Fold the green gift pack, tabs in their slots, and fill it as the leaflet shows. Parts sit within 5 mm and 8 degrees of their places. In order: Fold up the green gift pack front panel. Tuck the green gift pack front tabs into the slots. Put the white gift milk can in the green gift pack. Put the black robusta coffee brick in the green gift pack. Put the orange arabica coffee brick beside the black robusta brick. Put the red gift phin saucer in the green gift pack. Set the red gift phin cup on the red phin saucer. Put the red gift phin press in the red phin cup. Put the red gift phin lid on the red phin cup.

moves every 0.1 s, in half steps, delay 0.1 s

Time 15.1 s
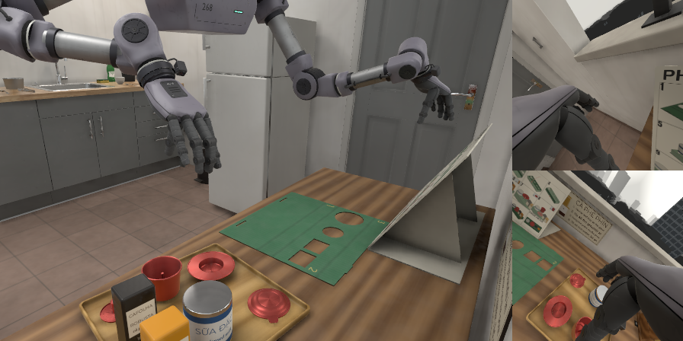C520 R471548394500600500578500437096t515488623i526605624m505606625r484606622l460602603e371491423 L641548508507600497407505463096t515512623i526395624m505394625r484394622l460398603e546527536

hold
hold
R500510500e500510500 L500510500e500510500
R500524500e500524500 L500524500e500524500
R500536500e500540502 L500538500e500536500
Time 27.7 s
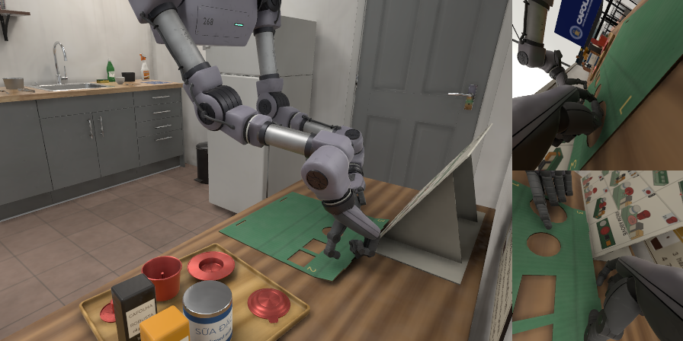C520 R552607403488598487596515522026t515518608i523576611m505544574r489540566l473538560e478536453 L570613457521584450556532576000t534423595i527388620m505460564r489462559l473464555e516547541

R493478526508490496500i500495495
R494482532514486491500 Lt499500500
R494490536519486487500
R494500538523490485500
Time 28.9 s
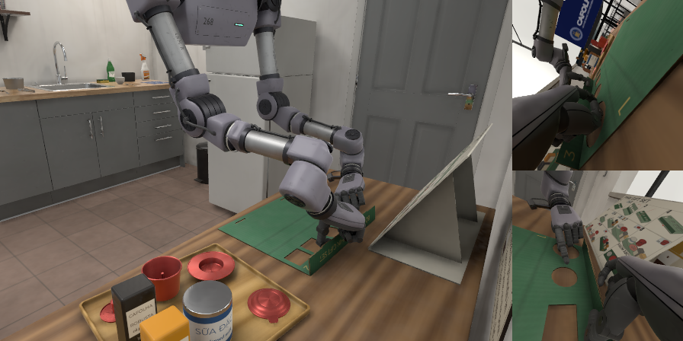C520 R551605418509598520593485533025t515518608i523572607m505544574r489540566l473538560e468540451 L570613457520584449557532576000t533422595i527387620m505460564r489462559l473464555e516547542

R480526537500496510500i500503503
R481524531496496510500i500503504
R485520523498496508500
Ri500504504
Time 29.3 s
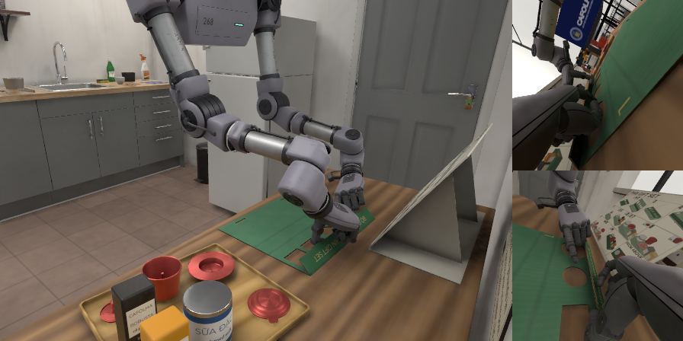C520 R548608422504598519594490534025t515518608i523572608m505544574r489540566l473538560e468541454 L570613457520584449557532576000t533422595i527387620m505460564r489462559l473464555e516547542

Rt500501500i500505505
hold
Ri500506505
R496506510500498500500t500502499
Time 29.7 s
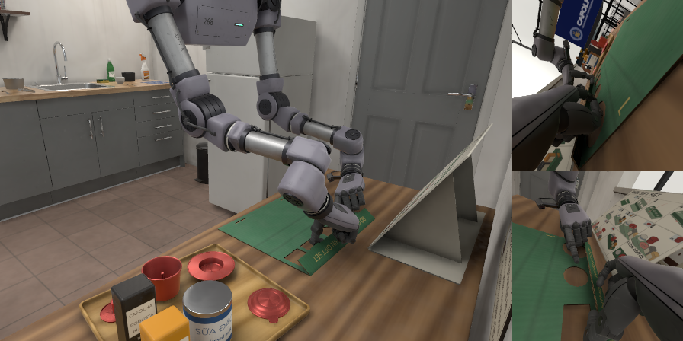C520 R548608422503598520594490534026t516517609i523572608m505544574r489540566l473538560e468541454 L570613457520584449557532576000t533422595i527387620m505460564r489462559l473464555e516547542

R502498504i501507505 Lt500500499
R512486491500500500500
R519478479500504502500t500502499i501506504
R520472467498510506500t500502499 L498526506t500500501
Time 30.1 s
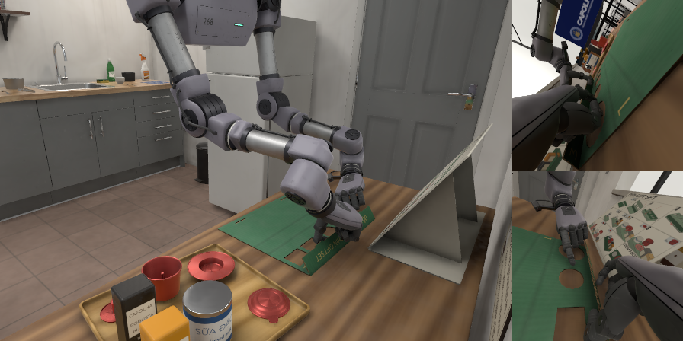C520 R550605420505598520594489533027t516519608i524578613m505544574r489540566l473538560e469540453 L570613457520584449557532576000t533422594i527387620m505460564r489462559l473464555e516547541

R518470459497518512500t500508498i499493497m500500498r500500498l500500498 L494518504t500500501
R504470456503528514500t501515497i499483493m500500497r500500497l500500497 L490504498
R488472455509538514500t502522493i498476488m500500497r500500497 L488488495i497533505
R472484455514546507500t500495502i501505499m500500502r500500501l500500501 L488472497i497529504
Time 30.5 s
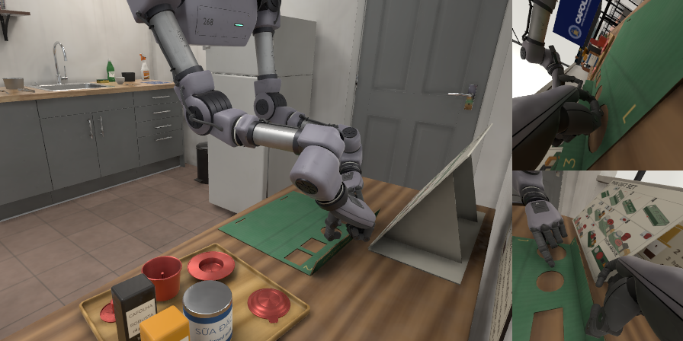C520 R552599411500598521598496517012t516529606i523568609m505544572r489540564l473538558e472538449 L568611456522584451557530577000t533422595i526397623m505460564r489462559l473464555e514547541

R466496460518550499500t499489503i501510502 L486462505i498524501
R460504458518554495500i501510505 L479456523506498498500i499506500
R460504456518554495500i500500501r500500501l500500501 L472462541506496502500i502483498
R462506460518552495500 L465480568506492506500i502477497
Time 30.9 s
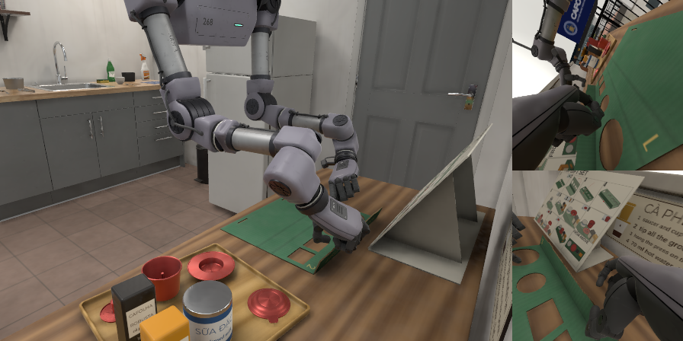C520 R544598401512594533596497474020t515523608i523572610m505544575r489540566l473538559e459542447 L564602461524586456556525579000t533423596i524416626m505460564r489462559l473464555e503548543

R464506464516548495500 L458496584506490510500i502479497
R469506469514540495500 L450504596507490512500i501488497
R479504481510528496500 L450506596507490512500i501491498
R491502488504516498500 L452506594507490512500
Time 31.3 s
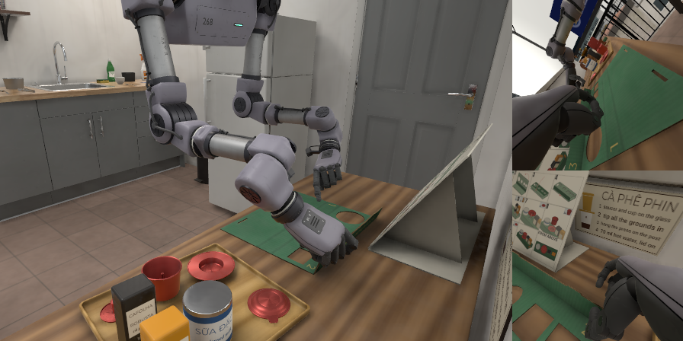C520 R538598395524590537586498448020t515522608i523571610m505544575r489540566l473538559e452544447 L555601478521590461549525584000t533422595i526395623m505460564r489462559l473464555e495548555

L456506590507492512500
L467504568504494508500
L476504547502494506500
L487502521
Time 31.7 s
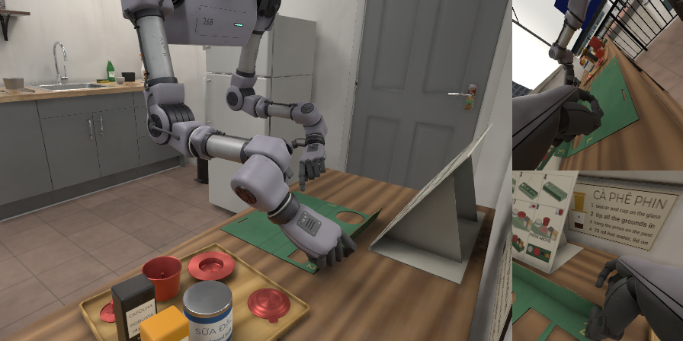C520 R538598394527589537583498444020t515522608i523571610m505544575r489540566l473538559e450545448 L546602496516593466541525588000t533422595i526390622m505460564r489462559l473464555e486544576

L496502506
hold
hold
L500500500
hold
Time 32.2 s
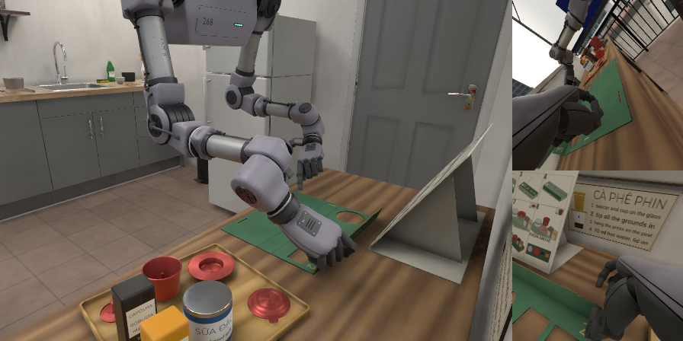C520 R538598394527589537583498445020t515522608i523571610m505544575r489540566l473538559e450545448 L545602497516593466541525588000t533422595i526390622m505460564r489462559l473464555e486543577

hold
R498502500
hold
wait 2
R498510502 L500512502500502500500
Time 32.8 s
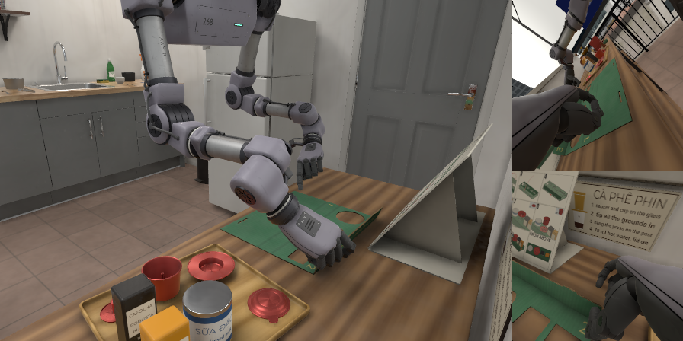C520 R537599394527589537583498445020t515522608i523571610m505544575r489540566l473538559e450545448 L545602497516593466541525588000t533422595i526390622m505460564r489462559l473464555e486543577

R494520504500502500500t500501500i500498500 L500526504
R492530504500504500500t500505500i499495500 L500538506502504500500
R492534502500504500500 L498544508
R496528500i499495500 L500542506500502500500
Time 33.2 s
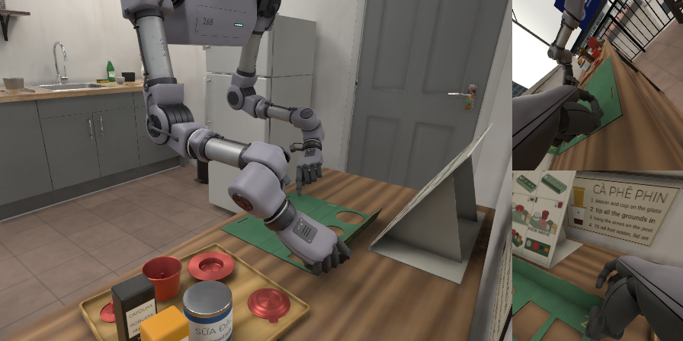C520 R536603395527589536582498443017t515524608i523568610m505544575r489540566l473538559e449545449 L545608497515593466543525587000t533422595i526390622m505460564r489462559l473464555e488544577

R498518500i499495500 L502534506
R500508500t500501500i499495500 L502528506i500499499
Rt500501500i500495500 L498526504
Rt500503500i500495500 L496522502
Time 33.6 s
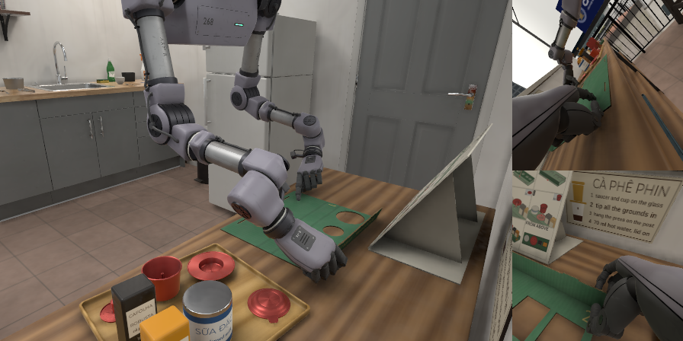C520 R536607395528589536582498443010t515527608i522561610m505544575r489540566l473538559e450545449 L546614499514592464543528586000t533422595i527381617m505460564r489462559l473464555e491544578

Rt500504500i500495500 Li499508503
Rt500504500i500495500 Li499510504
Rt500504500i500495500 Li499512505
Rt500504500i500495500 L494516500i499513506
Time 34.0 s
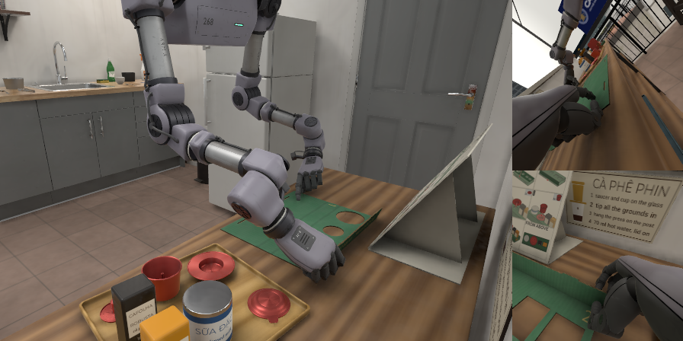C520 R536607395528589536582498443004t516531608i522556610m505544575r489540566l473538559e450545449 L546614499513592463542528586000t532421594i528380616m505460564r489462559l473464555e492544578

Rt500504500i500500499 Li498514506
Rt500504500i500501499 Li498515507
Rt500504500 Lt500501501i498516507
Rt500504500 Li498517507
Rt500499500 Li498518507
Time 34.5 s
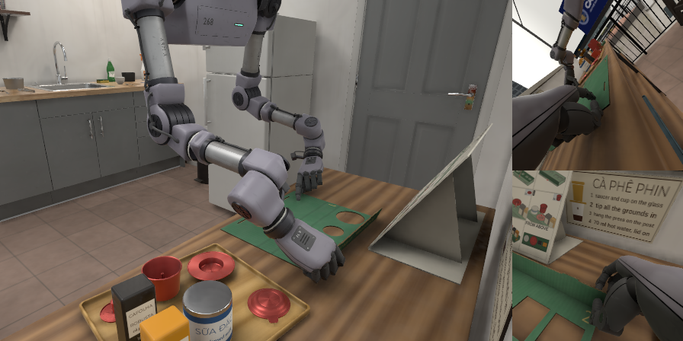C520 R536607395527589536582498443000t516537609i522557610m505544575r489540566l473538559e450545449 L546614498513592462542529586000t532422594i527382617m505460564r489462559l473464555e492544578

Rt500502498i499496498m500500499r500500499 Li498519508
Rt501505497i500493496m500500497r500500497l500500497 Li498520508
Rt501506497 Li498521508
R496500498m500500497r500500497 Li498522508
Rt501507497m500500497r500500497l500500498 Li498523508
Ri500493496m500500497l500500498 Li498524508
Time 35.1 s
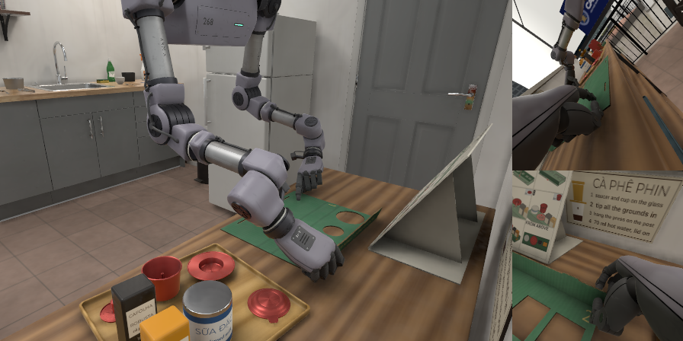C520 R536607395527589536582498443000t516537608i522555609m505544571r489540562l473538556e450545449 L546614498513592462542530586000t533422595i527383618m505460564r489462559l473464555e492544578

Rt501508496m500500497r500500497l500500498 Li497525508
Rm500500497r500501497l500500498 Li497526508
R496494498500500498500t501509496i500492496m500500497l500501498 Li497527508
R494486502498500496500m500500497r500501497l500501498 Li497528508
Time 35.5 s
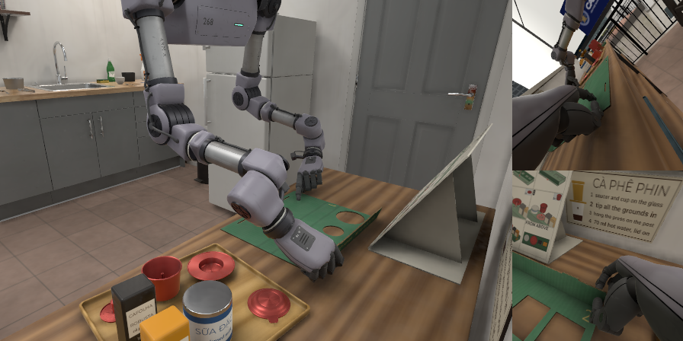C520 R536607395527589536582498443000t516537608i522555609m505544568r489540559l473538554e450545449 L546614498513592462542530585000t533422595i527384619m505460564r489462559l473464555e492544578

R490474504494498490500 Li497529508
R484462509489498484500t501509496m500500497r500501498l500501498 Li497529508
R479456513487496481500 Li497530507
R477452517487494477500 Li497530507
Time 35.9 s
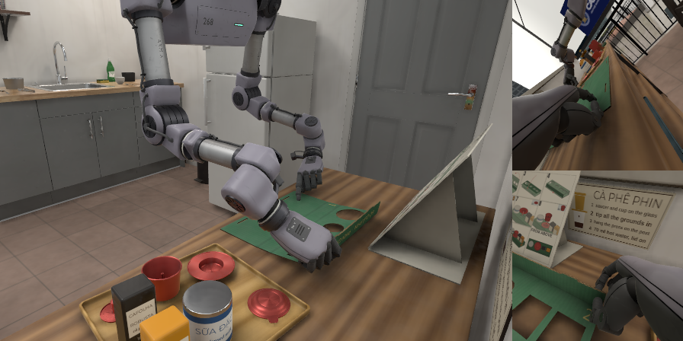C520 R534600396534589531582488444000t516538608i522554609m505544564r488542556l473539552e442547453 L546613498512591461543530585000t533422595i527385620m505460564r489462559l473464555e492544578

R475452519489494476500 Li497531507
R473454521489494474500 L498522506i497532507
R471456523489492473500 Li497533506
R469458525489492473500
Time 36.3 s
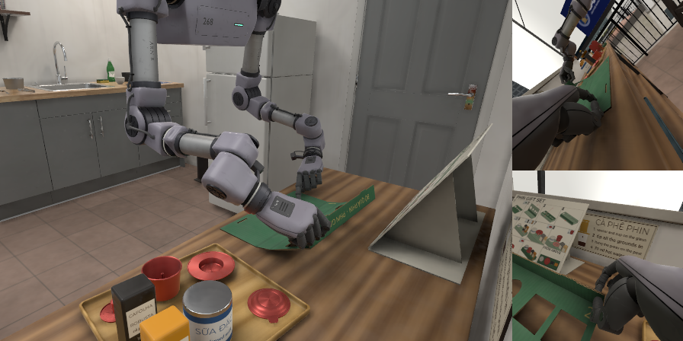C520 R530591399546585525581471448000t516539608i522554609m505544563r488542556l472539551e432548456 L546613498512591461543531585000t533422595i527386620m505460564r489462559l473464555e492544579

R467462528489492473500 Li497534506
R465464532489490471500 Li497534506
R463470532489488471500
R462472534487488471500
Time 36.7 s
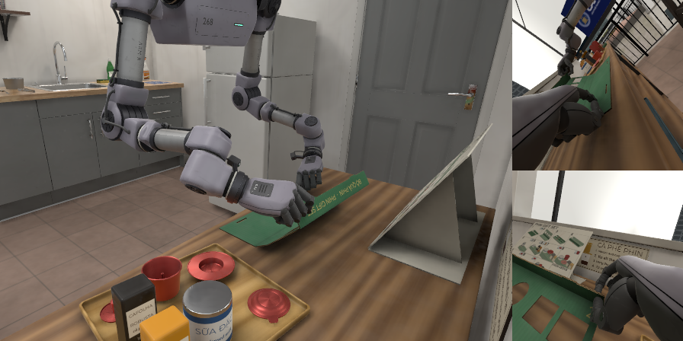C520 R524582404562576521575451456000t515539608i522554610m505544563r488542556l472539551e417546458 L545613498512591461543531585000t533422595i527388620m505460564r489462559l473464555e492544579

R462476536487488473500 Li497534506
R458482538485486473500
R458488538485486473500
R458492538485486473500
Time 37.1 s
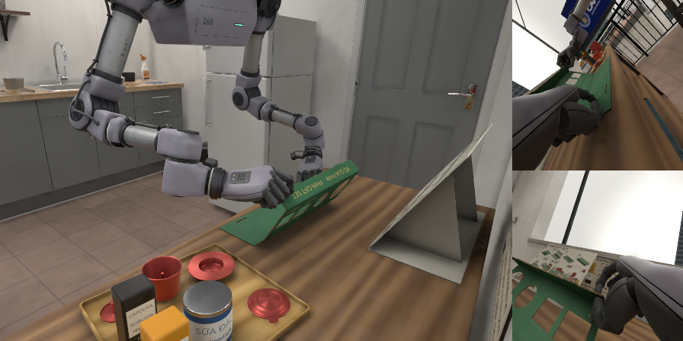C520 R517576411575564518566432469000t515539608i522555610m505544563r488542556l472539551e401540453 L545613498512591461543531585000t533422595i527388621m505460564r489462559l473464555e492544579

R456496538485486475500
R456502538483486477500
R456508538483488479500
R456514536485488479500i499490495m500501499r500501500l500501500
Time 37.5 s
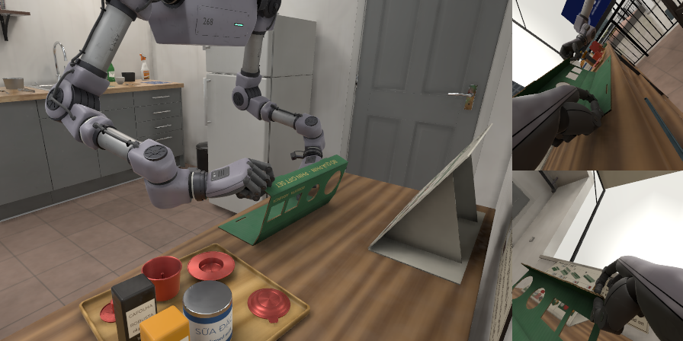C520 R507574420585550518552416486000t515539608i522556610m505544563r488542556l472539551e392535448 L546613498512591461543531585000t533422595i527389621m505460564r489462559l473464555e492544579

R454520536485488481500
R456526534485490485500
R456532534487492489500
R457536532490494492500
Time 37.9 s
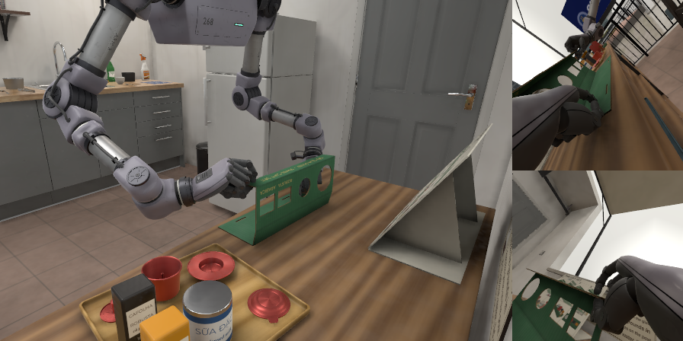C520 R499575427590539520540408499000t515539609i522557611m505545562r488543556l472540551e391534451 L546613498512591461543531585000t533422595i527388621m505460564r489462559l473464555e492544579

R463536528492496496500
R473532519494498500500
R482526511496498502500
R490520502
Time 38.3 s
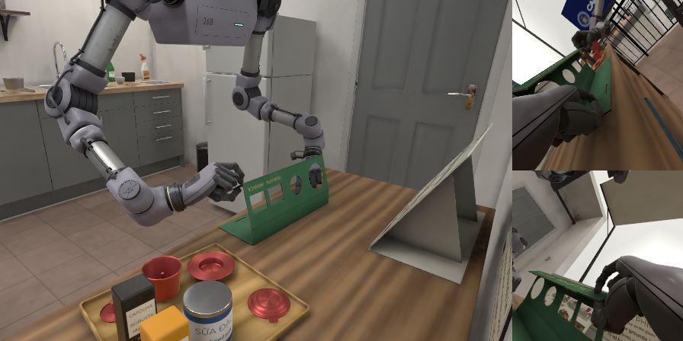C520 R493579433591535520535407505000t513538610i522559610m505545562r488543556l472540551e390535453 L546613498512591461542531585000t533422595i527388621m505460564r489462559l473464555e492544579

hold
hold
R498520496500502506500
R500526496500504506500t504508494i499488495
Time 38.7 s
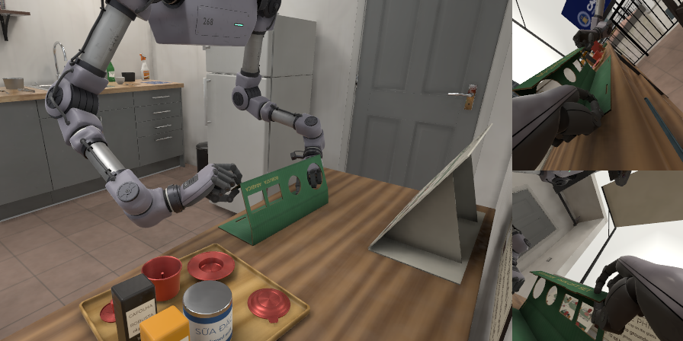C520 R493580433591535520535406505000t513538610i522559610m505545562r488543556l472540551e390535453 L546613498512591461542531585000t533422595i527388621m505460564r489462559l473464555e492544579

R502534494500506510500t504506495i499489496
R504542494503506512500i499490497
R502546494505506514500t505505496i499490499m500500501
R500548494505506514500t506504496
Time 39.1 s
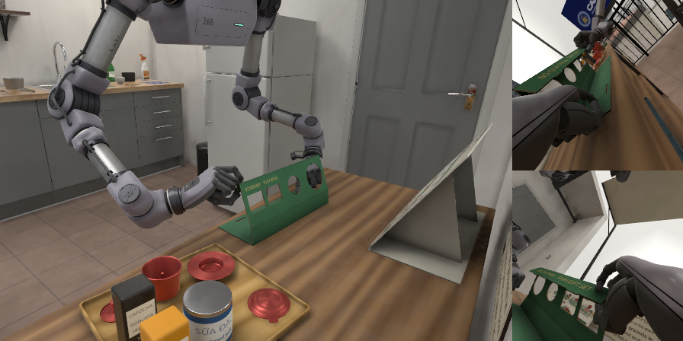C520 R493582433591537518537407504000t510538610i522561607m505545562r488543556l472540551e391536454 L546613498512591461542531585000t533422595i527388621m505460564r489462559l473464555e492544579

R500542494505504512500t507503497m500500502r500499501l500500501
R500526494504504508500i499491500
R498516494502502506500t505505496m500499502r500499502l500499501
R498512496l500499501
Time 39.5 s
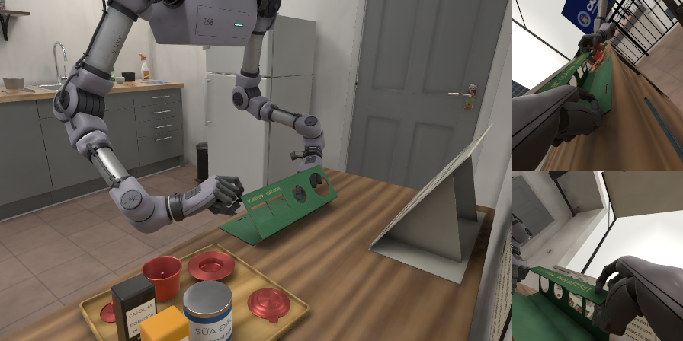C520 R494588432589541517542409500001t511535611i522558609m505545564r488542557l472540552e393537455 L546613498512591461542531585000t533422595i527388621m505460564r489462559l473464555e492544579

Ri499494499m500499502l500499501
Rr500500501
Rl500500501
R494504500500502502500
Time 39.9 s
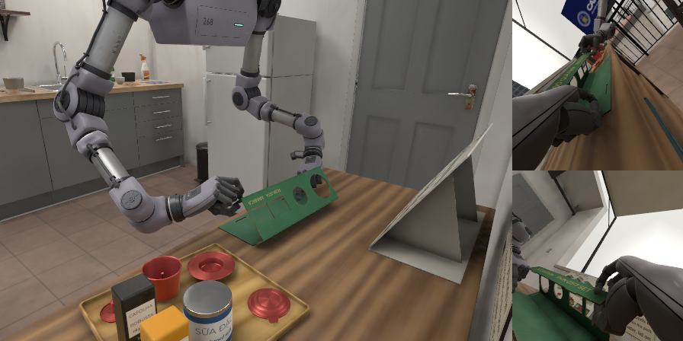C520 R494589432589542517543410500000t511535611i522557609m505544566r488542558l473539553e393537455 L546613498512591461542531585000t533422595i527388621m505460564r489462559l473464555e492544578

R490500504498502500500 L500522506
R484492509496500498500 L500512504512502493500
R480488511494500496500 L500502502512504493500
R482490511496500496500 L504490506512504493500
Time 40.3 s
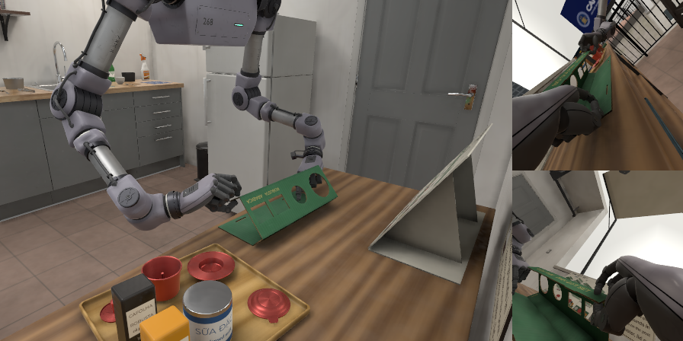C520 R491586434590540515540409503000t514536610i522556610m505544566r488542559l473539553e390535456 L545612497512592462544530585000t533422595i526393623m505460564r489462559l473464555e492544578

R488496507498500498500 L515480517510504494500
R494500504t501504497m500500501r500499501 L530480537i498521501
R496504502 L545480554i499513499
R494508504500500500500 L557472559t500499499i501495500
